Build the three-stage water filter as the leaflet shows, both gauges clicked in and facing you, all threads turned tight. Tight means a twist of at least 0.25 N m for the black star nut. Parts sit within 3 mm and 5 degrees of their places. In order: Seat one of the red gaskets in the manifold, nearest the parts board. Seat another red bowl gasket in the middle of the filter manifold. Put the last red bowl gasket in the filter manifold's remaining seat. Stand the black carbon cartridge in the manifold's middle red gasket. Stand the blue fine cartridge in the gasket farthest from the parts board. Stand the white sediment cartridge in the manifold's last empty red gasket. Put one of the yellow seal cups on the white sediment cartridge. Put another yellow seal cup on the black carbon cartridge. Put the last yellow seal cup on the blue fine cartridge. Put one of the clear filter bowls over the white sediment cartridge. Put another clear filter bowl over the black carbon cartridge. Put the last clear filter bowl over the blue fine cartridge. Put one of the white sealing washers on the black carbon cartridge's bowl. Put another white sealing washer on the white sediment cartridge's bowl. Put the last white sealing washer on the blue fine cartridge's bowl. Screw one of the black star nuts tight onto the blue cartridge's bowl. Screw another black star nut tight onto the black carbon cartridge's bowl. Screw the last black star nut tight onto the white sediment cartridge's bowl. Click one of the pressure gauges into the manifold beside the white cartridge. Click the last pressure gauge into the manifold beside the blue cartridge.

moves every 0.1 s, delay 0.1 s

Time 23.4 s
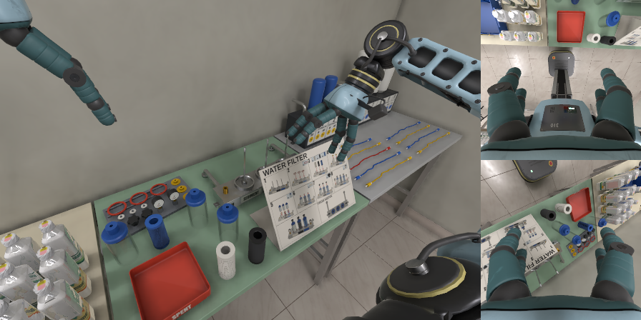C537 R544567358455588482414452480112t519434631i519566631m481566631r481434631e602537301 L449525301500600500581500558112t519566631i519434631m481434631r481566631e435496225 E465537

B524450468
B522456471
B518463476
B514470481
B510479487
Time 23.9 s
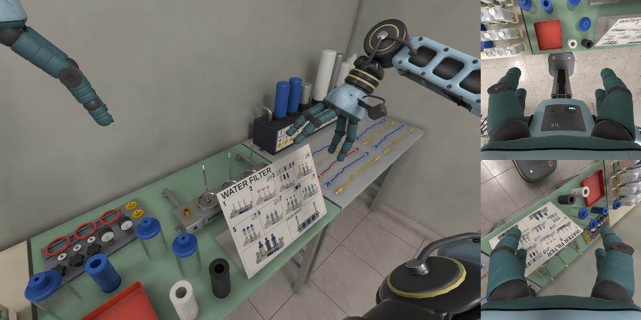C538 R544567357455588482414452481112t519434631i519566631m481566631r481434631e602537300 L448525300500600499581500558112t519566631i519434631m481434631r481566631e434496225 E465537

B506489492
B504496497
B507496496
B515492492
B524486487
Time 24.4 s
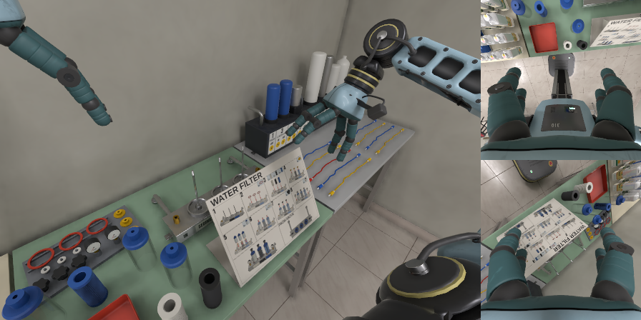C537 R544566358455588483414453480112t519434631i519566631m481566631r481434631e604537303 L448524300500600500581500558112t519566631i519434631m481434631r481566631e436496229 E465537

B532481483
B539477480
B545474477
B549471474
B553468471
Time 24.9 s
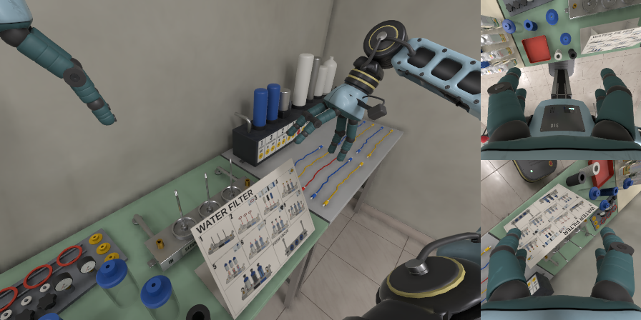C537 R544567358455588482414452480112t519434631i519566631m481566631r481434631e603538300 L448525301500600500581500558112t519566631i519434631m481434631r481566631e436496226 E465537

B555466470
B557466470
B557466470
B556466470
B554467471
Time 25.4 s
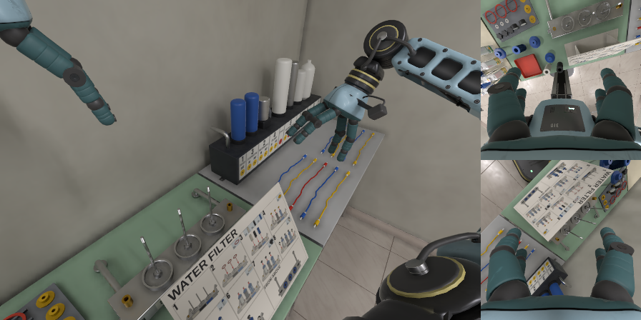C537 R544567358455588482414452480112t519434631i519566631m481566631r481434631e604537302 L449525301500600500581500558112t519566631i519434631m481434631r481566631e436496229 E465537

B550470473
L500499495 B545473476
B540477479
B534481482
B526485486
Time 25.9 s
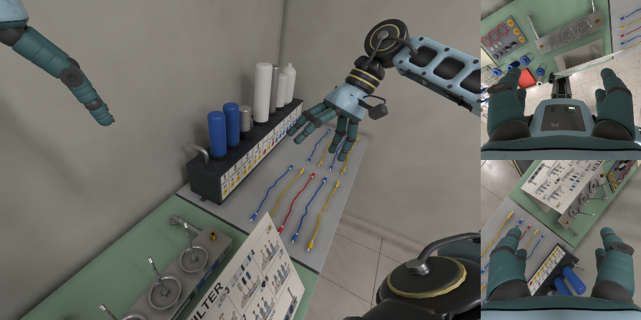C538 R544567357455588482414452480112t519434631i519566631m481566631r481434631e604537300 L448525300500600500581500558112t519566631i519434631m481434631r481566631e436496225 E465537

B518489490
B509494495
hold
hold
hold
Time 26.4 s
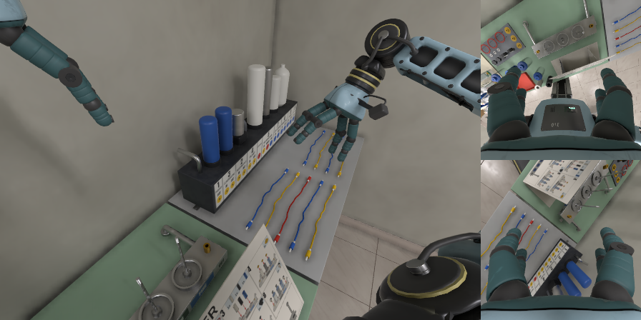C538 R544566357455588482414452480112t519434631i519566631m481566631r481434631e604537301 L448524299500600500581500558112t519566631i519434631m481434631r481566631e436495227 E465537

hold
hold
hold
hold
hold
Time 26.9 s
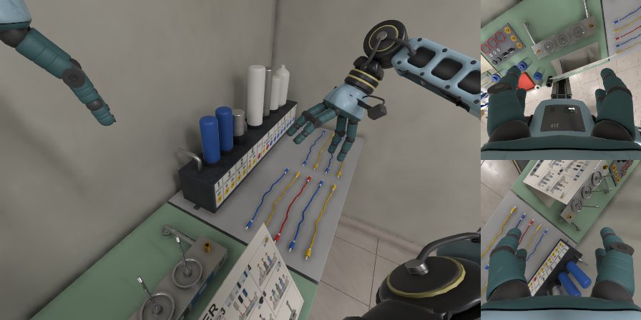C537 R544567358455588482414452480112t519434631i519566631m481566631r481434631e604537302 L448525300500600499581500558112t519566631i519434631m481434631r481566631e436496229 E465537

hold
hold
hold
hold
hold
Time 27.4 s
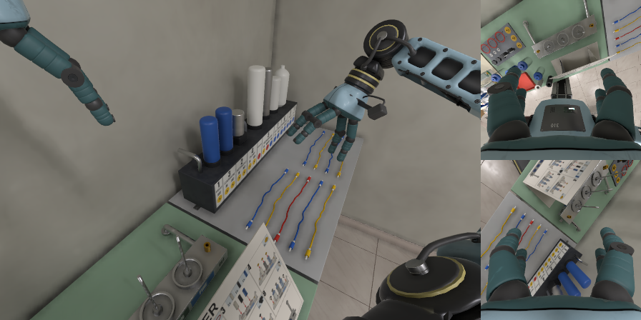C537 R544566358455588482414452480112t519434631i519566631m481566631r481434631e604537303 L448525300500600500581500558112t519566631i519434631m481434631r481566631e436496229 E465537

E507502
E529509
E561518
E595528
E623536
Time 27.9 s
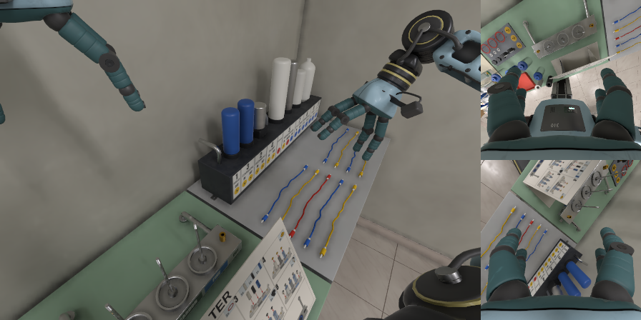C539 R556566354454588487413452489112t519434631i519566631m481566631r481434631e611537293 L455524306500600500586500550112t519566631i519434631m481434631r481566631e436495236 E471538

E640541
E642542
E631538
E606531
E572521
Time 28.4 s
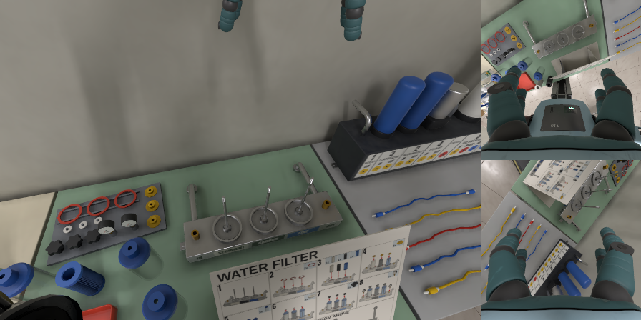C552 R627562286457588522429452552112t519434631i519566631m481566631r481434631e624533204 L520520320500600500597500477112t519566631i519434631m481434631r481566631e458491283 E514551

hold
hold
hold
hold
hold
hold
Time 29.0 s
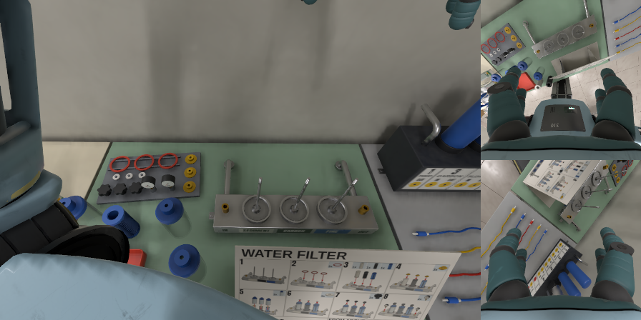C555 R635561263462588530440452564112t519434631i519566631m481566631r481434631e617532183 L536519316500600500591500459112t519566631i519434631m481434631r481566631e469490291 E525554

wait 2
L501501497498502498500
L505502494495505494500e499501503
L511504490491509490500e496501505
L516504485487512485500e493501507
L522502480483515479500e490502509
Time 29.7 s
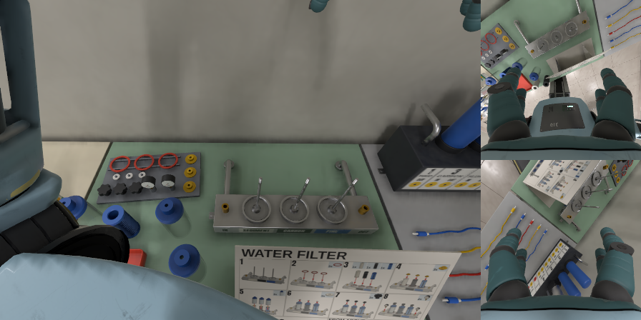C555 R635561263462588530440452564112t519434631i519566631m481566631r481434631e617532183 L538520315504600495589494455112t519566631i519434631m481434631r481566631e468490292 E525554

L527498476479517473500e487503512
L531491473476517466500e484504514
L534482472474515460500e481505516
L535470475472511454500e478507517
L534457483471505450500e475508519
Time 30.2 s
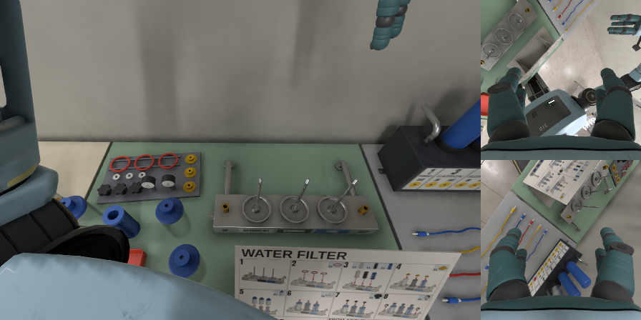C555 R635561263462588530440452564112t519434631i519566631m481566631r481434631e617532183 L553517304540583461563444446112t519566631i519434631m481434631r481566631e462491296 E525554

L532445497470497447500e472510520
L527438517469487446500e470512521
L520438541468476449500e468514521
L511448567468464456500e466516520
L500468591466455467500e464518520
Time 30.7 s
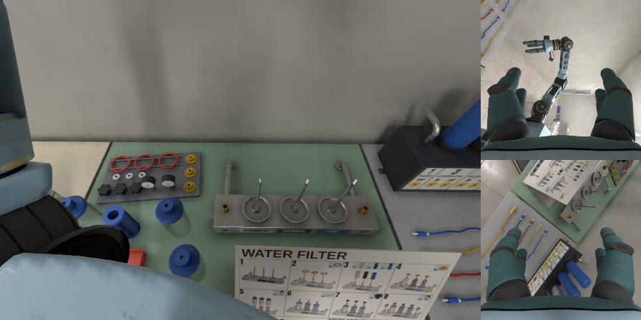C555 R635561263462588530440452564112t519434631i519566631m481566631r481434631e617532183 L566493307584516448507402481112t519566631i519434631m481434631r481566631e452495303 E525554

L490496609463447481500e464520518
L481528616458444497500e467521517
L475559609450447513500e473521515
L470583586443455525500e479519513
L466599555438464533500e485517511
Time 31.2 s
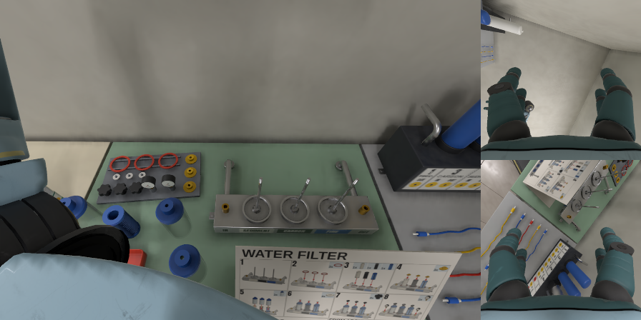C555 R635561263462588530440452564112t519434631i519566631m481566631r481434631e617532183 L562497351598491519485407532112t519566631i519434631m481434631r481566631e439502310 E525554

L461606519436474538500e488515510
L454606483435484541500e490513508
L445596457438493542500e489514508
L428579459447498542500
L401561495464497541500
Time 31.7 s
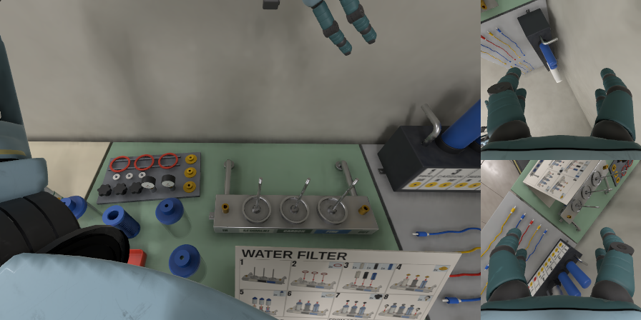C555 R635561263462588530440452564112t519434631i519566631m481566631r481434631e617532183 L545539354575561524502462592112t519566631i519434631m481434631r481566631e432509314 E525554

L362552551483490542500
L324550592497481544500e457537501
L296551600501475547500e454541496
L285551578498471548500e457540492
L289548545492470546500e462535488
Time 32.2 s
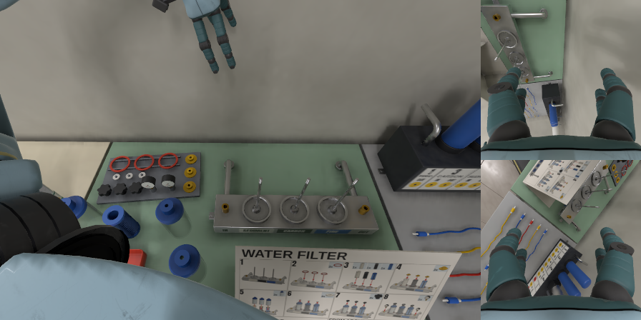C555 R635561263462588530440452564112t519434631i519566631m481566631r481434631e617532182 L483562377526595517496483598112t519566631i519434631m481434631r481566631e417521314 E525554

L305541512487470543500e467532486
L327535486483471539500
L353527470482473533500
L379521462482477528500
L406515461483480522500
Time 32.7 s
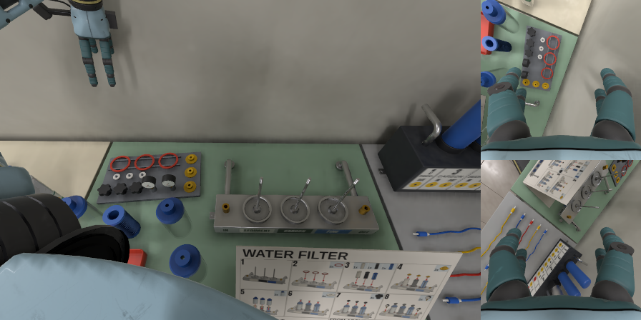C555 R635561263462588530440452564112t519434631i519566631m481566631r481434631e618532183 L410577378472596497465493593112t519566631i519434631m481434631r481566631e403535308 E525554

L431510466486485517500
L455506474490489511500
L476503484494494507500
L489501492
hold
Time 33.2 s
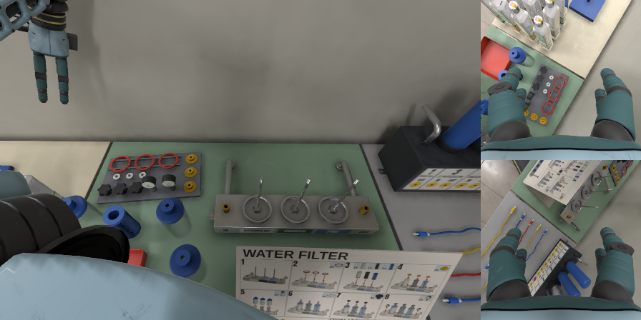C555 R635561263462588530440452564112t519434631i519566631m481566631r481434631e618532183 L387581366458587476450500587112t519566631i519434631m481434631r481566631e398540304 E525554

hold
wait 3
L500499498
L501499498
hold
hold
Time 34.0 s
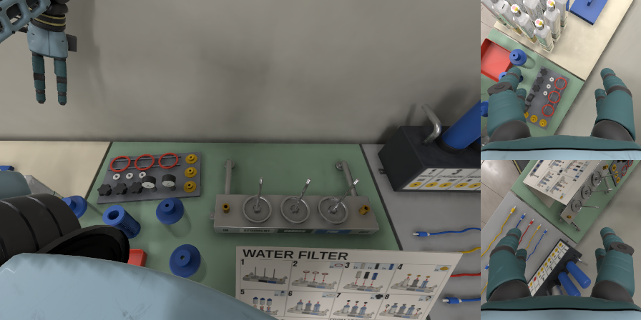C555 R635561263462588530440452564112t519434631i519566631m481566631r481434631e618532183 L386581366457587475450500586112t519566631i519434631m481434631r481566631e398540304 E525554

hold
L499507499t500498500i500502500m500502500r500498500
L499517499t500488500i500512500m500512500r500488500
L500532499t500488500
L500544499t500489500i500511500m500511500r500489500
L500556499t500496501i500506501m500506501r500494501
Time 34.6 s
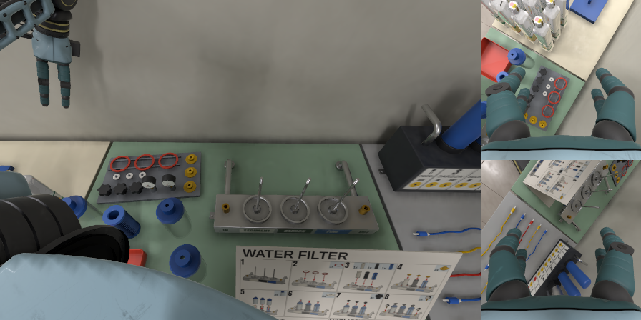C555 R635561263462588530440452564112t519434631i519566631m481566631r481434631e618532183 L386585366457586475450500586098t519556631i519442632m481442632r481557632e398541304 E525554

L499563498t500478501i500533500m500533500r500467500
L499567498t500497500i500505500m500505500r500495500
Re500500500 L500569498t500478498i500533496m500533496r500467496e506516508
L500569499t500508498i500488498m500488498r500512498e508517511
L500569499t500508499e513518513
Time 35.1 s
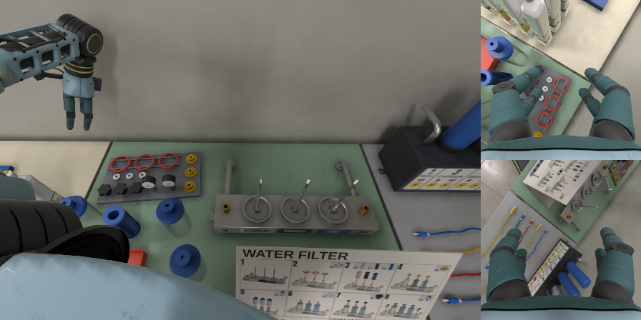C555 R635561263462588530440452564112t519434631i519566631m481566631r481434631e618532183 L386610366456586474450500586062t519541632i519463633m481463633r481537633e399546306 E525554

L500569499
L500568499r500510499
L500565498
L500559499
L500547499
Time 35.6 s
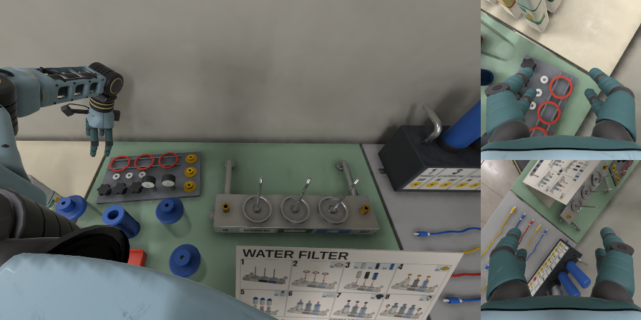C555 R635560263462588530440452564112t519434631i519566631m481566631r481434631e618532183 L386638366456586474449501586081t519549631i519451631m481451631r481548631e406554313 E525554

L500534499
L499519499
hold
L500502499
hold
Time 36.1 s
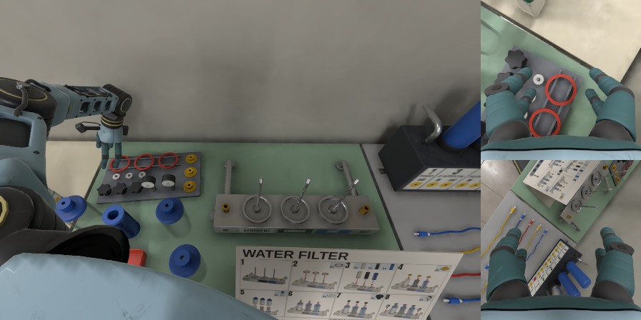C555 R635560263462588530440452564112t519434631i519566631m481566631r481434631e618532183 L386652366457586475450500586082t519549631i519451631m481451631r481549631e411561316 E525554

L500500499
hold
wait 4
L500508499
L500516499
L501526498
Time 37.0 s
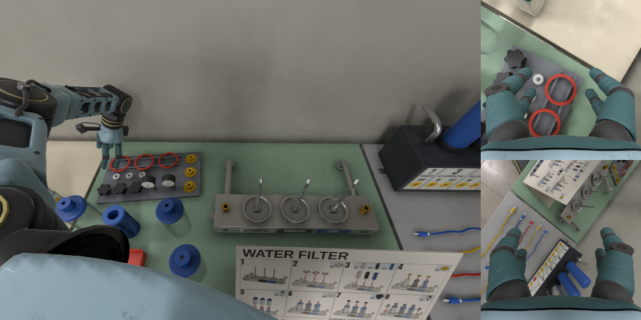C555 R635560263462588530440452564112t519434631i519566631m481566631r481434631e618532183 L386653366457587475450500586082t519549631i519451631m481451631r481549631e412561317 E525554

L500529499
L500527499
L500521499
L500512499
hold
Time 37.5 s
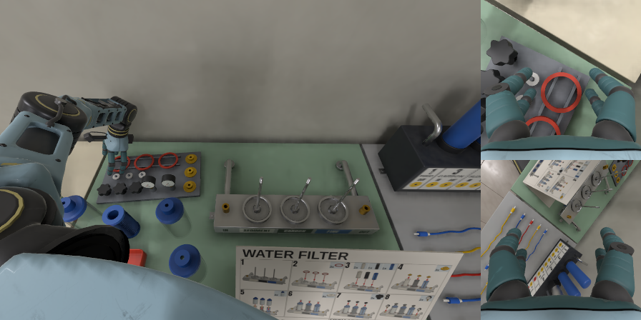C555 R635560263462588530440452564112t519434631i519566631m481566631r481434631e618532183 L386663366457586474450500586082t519549631i519451631m481451631r481549631e418570318 E525554

hold
Lt500496500i500505500m500505500r500495500
L500500499
Lt500496500i500505500m500505500
Lt500496500i500505500m500505500r500495500
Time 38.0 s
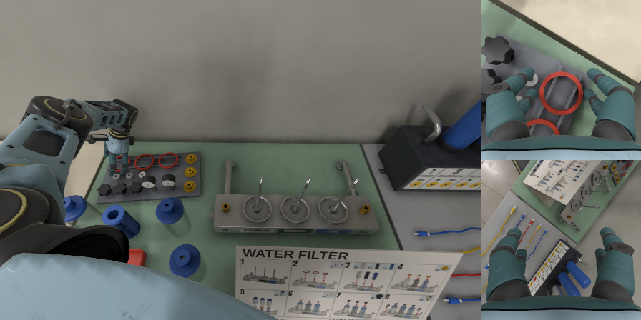C555 R635560263462588530440452564112t519434631i519566631m481566631r481434631e618532183 L387664366457587475450500586075t519546631i519454631m481454631r481546631e419571318 E525554

Lt500499500i500501500m500501500r500499500
Lt500496500i500506500m500506500r500494500
Lt500493500i500512500m500512500r500488500
Lt500489500i500518499m500519499r500481499
Lt500491499
Lt500504500i500493500m500501500r500499500
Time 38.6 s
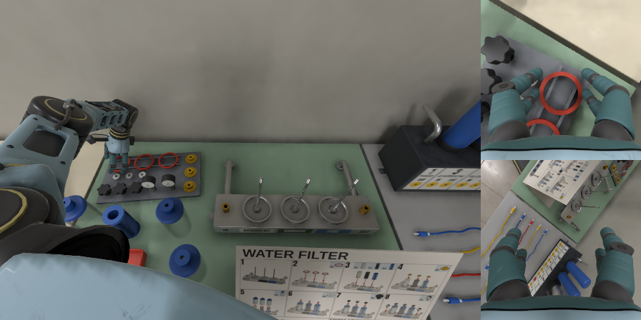C555 R635560263462588530440452564112t519434631i519566631m481566631r481434631e618532183 L387665366457587475450500586055t519538631i519466631m481458631r481542631e420571318 E525554

Lt500507500
hold
Lr500497500
Lm500503500
hold
L500496499i500499500m500504500r500496500
L500490499r500496499
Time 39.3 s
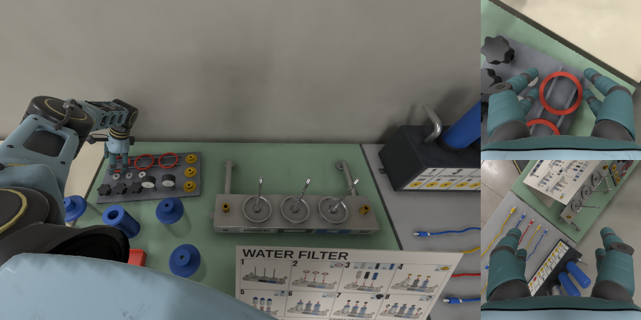C555 R635560263462588530440452564112t519434631i519566631m481566631r481434631e618532183 L387665366457587475450500586065t519541631i519460631m481457631r481543631e420571318 E525554

L500480499r500495499
L499470499
L499457499m500505500r500495500
L499445499r500495500
L500435498m500506499
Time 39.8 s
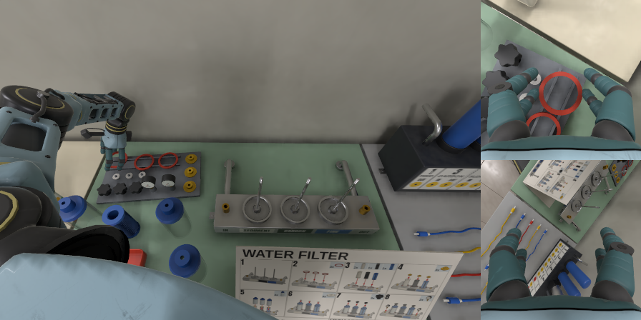C555 R635560263462588530440452564112t519434631i519566631m481566631r481434631e618532183 L387658366457587475450500586065t519541631i519459631m481457631r481542630e413564317 E525554

L500429498r500494500
L501427498
L503427498499499500500m500506500
L508428495499498501500m500507500r500494501
L516430492498496502500r500493501
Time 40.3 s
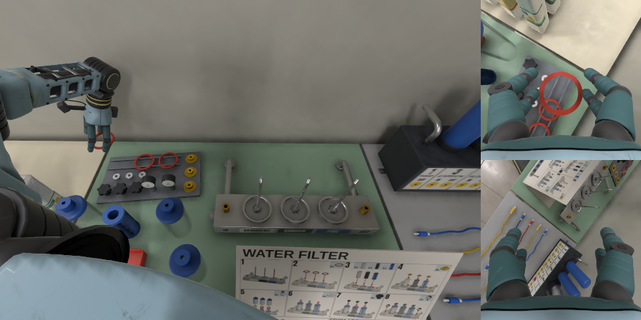C555 R635560263462588530440452564112t519434631i519566631m481566631r481434631e618532183 L387629366457587476450500587066t519541631i519459631m481457630r481542631e401552309 E525554

L527436488498494503500e496486494
L539445484497493504500e501486500
L550457479496491504500m500508501
L559471476496489505500r500492500
L564482474495488505500e517488516
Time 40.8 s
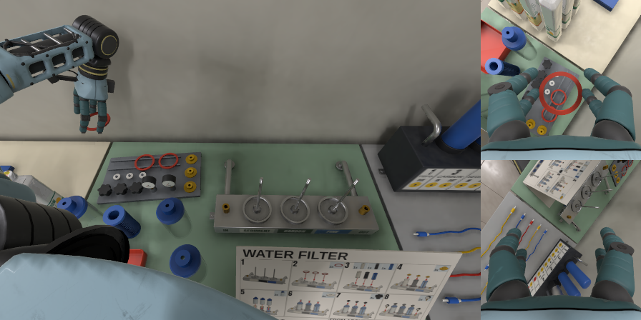C555 R635561263462588530440452564112t519434631i519566631m481566631r481434631e618532183 L399605361456585471444499583066t519541631i519459631m481458631r481542631e398547306 E525554

L566491473495488505500e522484521
L567495473494488505500m500509500e526481522
L567497472494487504500r500491500e529483523
L568499472494487504500r500491499
L568499473495487504500
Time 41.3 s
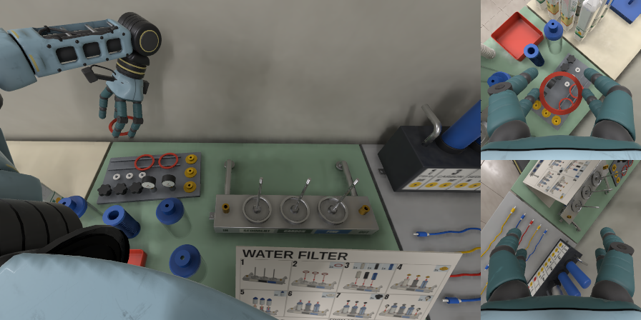C555 R635561263462588530440452564112t519434631i519566631m481566631r481434631e618532183 L425600351455580459432499573066t519541631i519459631m481458631r481542631e406542313 E525554

L568500473495487504500
L568500473494487503500m500509499r500491499
L568500473494487503500m500510499e541498521
L569500473494487502500r500490500e544498520
L568500472494487503500e544499517
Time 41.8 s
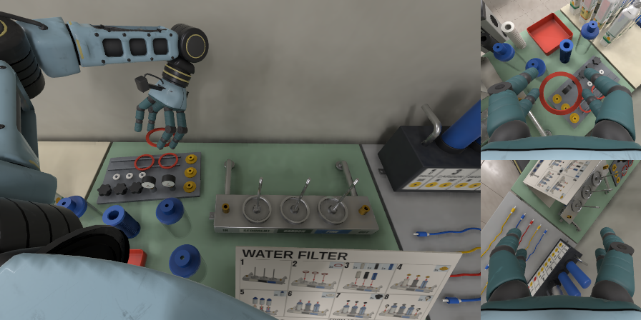C555 R635561263462588530440452564112t519434631i519566631m481566631r481434631e617532183 L453600341459574447420499560066t519541631i519459631m481458631r481542631e419540322 E525554

L568500472494487502500e544502515
L568500472494487502500r500489500e545505513
L568500473494487502500m500510499e546507511
L568501473493487502500e546509508
L568500473493487502500e548510506
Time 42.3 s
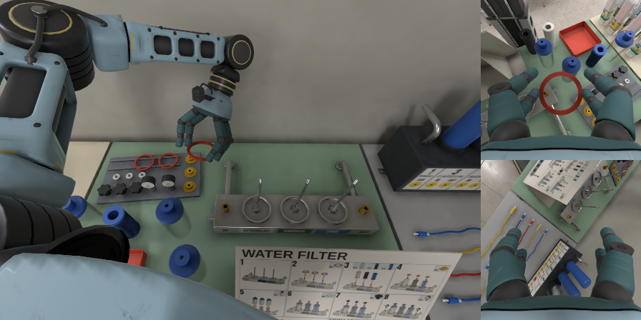C555 R635561263462588530440452564112t519434631i519566631m481566631r481434631e617532183 L480599331465568435411499546066t519541631i519459631m481458631r481542631e437540328 E525554

L566500474493487501500m500511500r500489500e548511504
L562500475494488501500
L553500478495489501500r500488500
L542501482496491500500
L528500488497494500500r500488499
